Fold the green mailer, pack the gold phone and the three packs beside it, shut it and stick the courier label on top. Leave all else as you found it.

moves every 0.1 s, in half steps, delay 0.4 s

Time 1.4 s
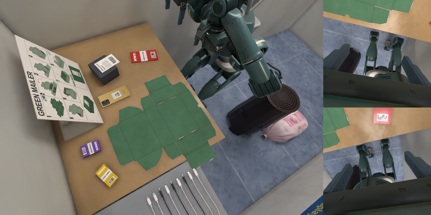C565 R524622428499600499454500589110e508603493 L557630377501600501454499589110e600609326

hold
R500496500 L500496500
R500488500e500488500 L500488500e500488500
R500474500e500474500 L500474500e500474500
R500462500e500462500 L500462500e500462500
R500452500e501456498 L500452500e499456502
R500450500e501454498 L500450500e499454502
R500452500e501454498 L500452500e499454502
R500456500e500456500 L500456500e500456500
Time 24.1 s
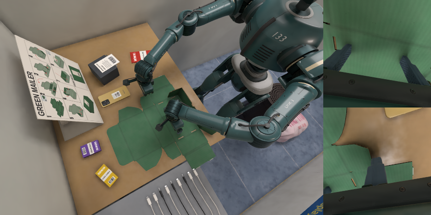C565 R491684354499600501454499589000e538617410 L530691315514599508454500589104e588615283

R522494444489500496500
R525506434478498495500
R526518437476498494500
R523514446476500494500
R522522453476500494500
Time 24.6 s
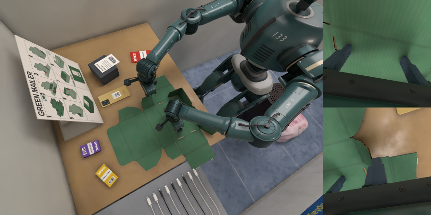C565 R495675345500600498454502589000e540613405 L530692315514599507454500589104e588615283

R518532460474500493500
R512540470476498494500
R509544480478498495500
R502536488486500497500
R499526493
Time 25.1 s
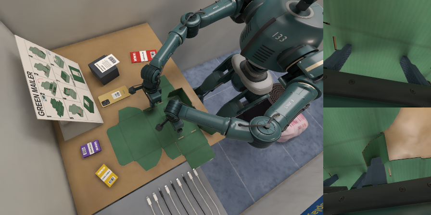C565 R502680331506597476454524586000e540619406 L530691315514599508454500589104e588615283

R497516496
R497506498
R501488498503500502500
R509472500508500502500
R533472523518500501500
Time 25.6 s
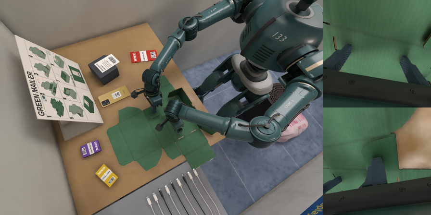C565 R504688328508594466454534582000e541624408 L530691315514599508454500589104e588615283

R552482550525500500500
R538494542518500501500
R514500517
R499502502503500499500
hold
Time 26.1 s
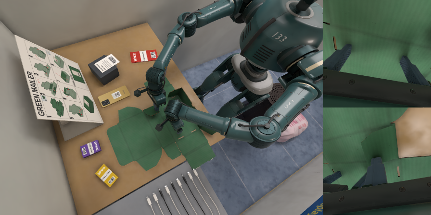C565 R510682333507597476454524586000e537620414 L530691315514599508454500589104e588615283

hold
R499504497
hold
hold
hold
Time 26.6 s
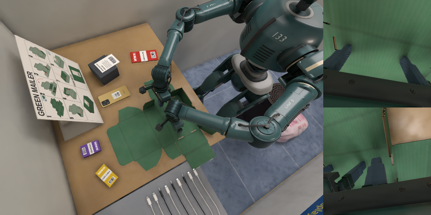C565 R512682336506598480454521586000e536619416 L530691315514599508454500589104e588615283

L511502492500500504460
R498502499500500500540 L523476483498500512460e537468459
R511502497503502502500 L535444474497498521460
R527500497507502508540 L545420473500498525460
R535504494511500513540 L562424475507498520460
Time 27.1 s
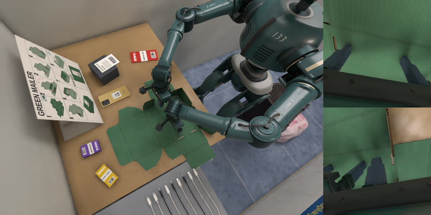C565 R512682336506598480454521586000e536619416 L530691315514599508454500589103e588615283

R534508492513500514540 L576436478512500516460
R530510483512500516540 L588448485515500511460
R524512477511502518538 L595458494516500509460
R515522481508502514500 L600474505517500507460
R508532486506502510500 L603490516517500507461
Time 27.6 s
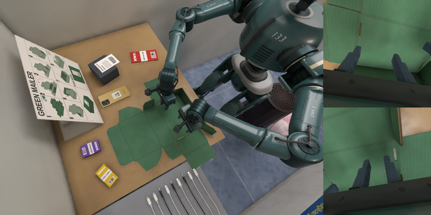C565 R518683334499599487454511588038e537617414 L545674308494599510454488588057e611604264

R503534495 L597512522515502506500
R501528498 L583534524511502504500
R500524500 L551556515506500501500
R500524500 L518570505
R500526500 L501568498e489510499
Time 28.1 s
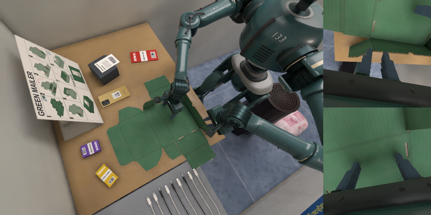C565 R522689330488599494454500589076e540618406 L571669310486596524456472585012e641605256

L497552498
L497528498
hold
hold
hold
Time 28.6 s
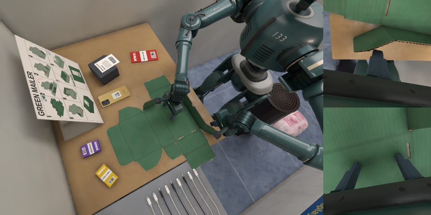C565 R522690330487599494454500589076e541619405 L578683312485595527456469584000e644609256

hold
hold
L495502497
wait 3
L497502469
R503526499 L494502442
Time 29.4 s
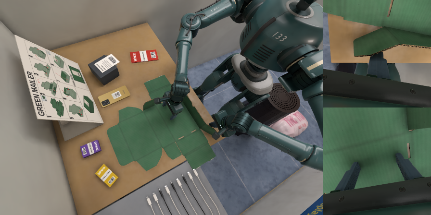C565 R522690330488599494454500589076e541619405 L578685312485595527456469584000e643609256

L481500432
L462500437
L442502452
L432502469
L426502493
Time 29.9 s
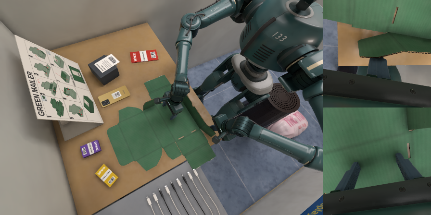C565 R522690330487599494454500589076e541619406 L577685304485595527456469584000e647609256

L427502512500500500500e427496507
L436508533
L447512546
L464516556
L483516559
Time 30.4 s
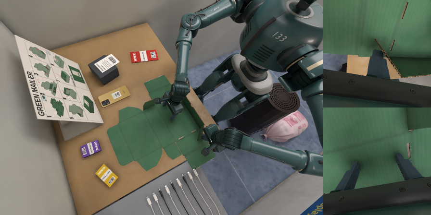C565 R522690330487599494454500589076e541619406 L563685296486595527456469584000e637610257

L498516556
L508514548
L513510535
L512504523
L509502512
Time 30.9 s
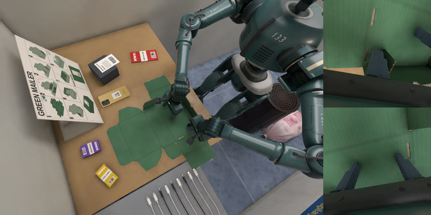C565 R522690330487599494454500589076e540619406 L552688310486595527456470584000e620611261

L503502506
hold
L495502497
L481498485
L464492471
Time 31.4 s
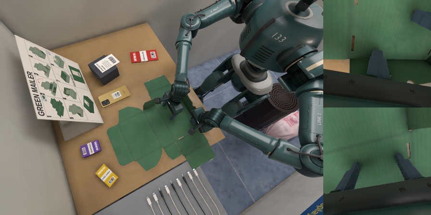C565 R522690330487599493454500589076e540619406 L555689318485595527456469584000e619611261

L447484459
L438482447
L447486427493500496500e474488510
L459492406484500491500
L471498392479500488500
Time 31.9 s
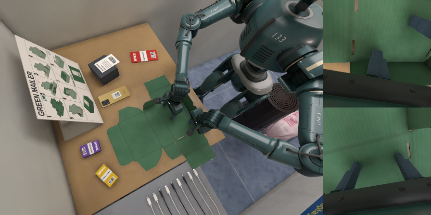C565 R522690330487599493454500589076e540619406 L550687314486595527456469584000e617611262

L480502388479498488500
L487504387477500487500
L492508392477500487500
L494524416482500492500
L495540442487500495500
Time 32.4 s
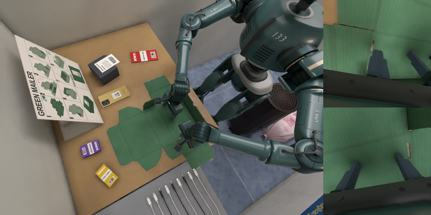C565 R522690330487599493454500589076e541619406 L539684294491598518455480587000e612609264

L497544469493500496500
L497536489
L499522497
hold
hold
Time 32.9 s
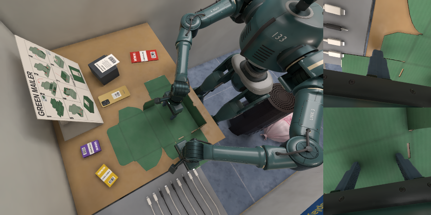C565 R522690330487599494454500589076e541619406 L537690270500600501454499589000e607611267

L495504504
L491502509
L488500514
L490500513
L492498510
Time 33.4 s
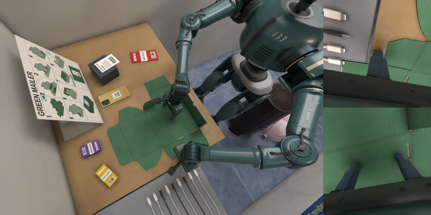C565 R522690330487599493454500589076e541619406 L537693269500600500454500589000e607612267

L492494510
L492486510
L491478511e503482499
L489470516
L488464521
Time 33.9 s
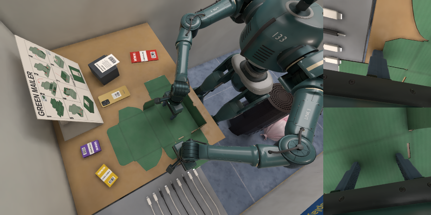C565 R522690330487599494454500589076e540619406 L536692271500600499453501588000e605612267

L484464528
L481468533
L479474538
L477484542503500502500
L470496550510502508500
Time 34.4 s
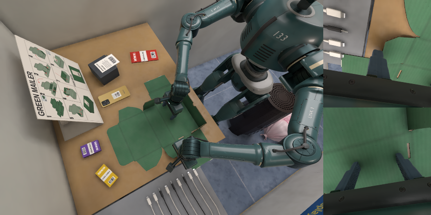C565 R522690330487599494454500589076e541618405 L535685272500600499453501588000e605608267

L465504554516502513500
L466508552521500516500
L470514550521500516500
L474524543519502515500
L477534537518502517500
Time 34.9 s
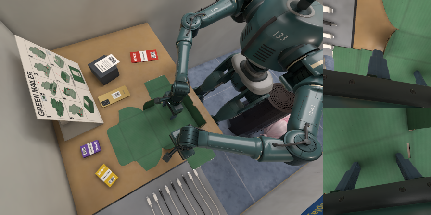C565 R522690330487599493454500589076e541618405 L529678283497600503454496589000e602606269

L483540527518502517500
L488542518517502514500
L491536509511500509500
L494528503
L496516500
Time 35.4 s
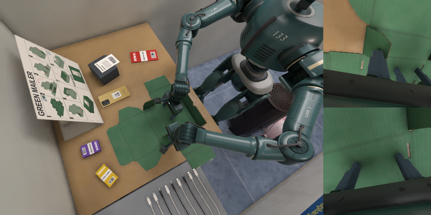C565 R522690330487599493454500589076e541618405 L523683295482596520457474586000e603612269

L497504498
L497486501497500498500e498484499
L506472506493500496500e497470496
L541474513489500487500
L572484515486498481500
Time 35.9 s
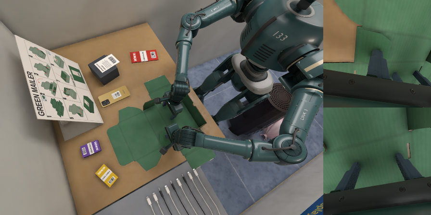C565 R522690330487599493454500589076e541618405 L521690297477594526459466585000e604616269

L554494510490498485500
L520500502
hold
hold
hold
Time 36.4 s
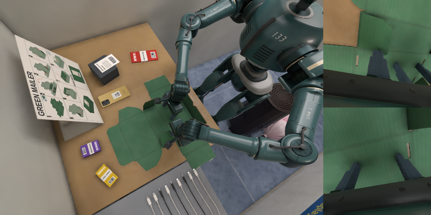C565 R522690330487599494454500589076e541619406 L529684300484597518456476587000e606610267

L498502499
hold
hold
hold
L499480490494500494540
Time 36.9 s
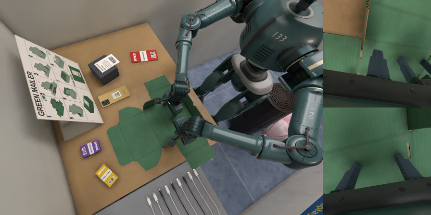C565 R522690330487599493454500589076e541619406 L532684300487598517455479587000e607609267

L499456481488500489540
L489440466484500484540
L475440454482500483532
L456456443486500488500
L446480440489500491500
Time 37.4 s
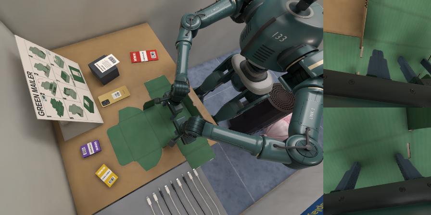C565 R522690330487599494454500589076e541619406 L532680299489598514455483587007e606606267

L456516455
L474546476497500498492
L490554490
L495544497497500501478
L494528503
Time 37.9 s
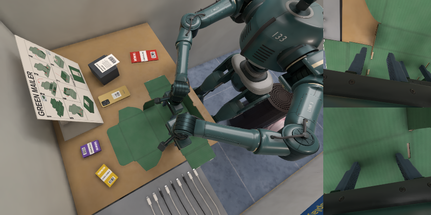C565 R522690330487599493454500589076e541619406 L523669286500600501454499589044e595602275

L494514506
L496508503
hold
L497504498
L497502498502500501489
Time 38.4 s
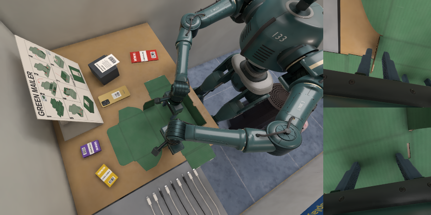C565 R522690330487599493454500589076e541619406 L521679285500600500454500589019e593607276

hold
hold
hold
hold
hold
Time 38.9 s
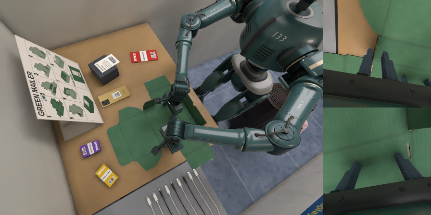C565 R522690330487599493454500589076e541619406 L521679286499600500454500589010e593607276

hold
hold
L498504499
L498506499
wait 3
L497502498501500498497
hold
hold
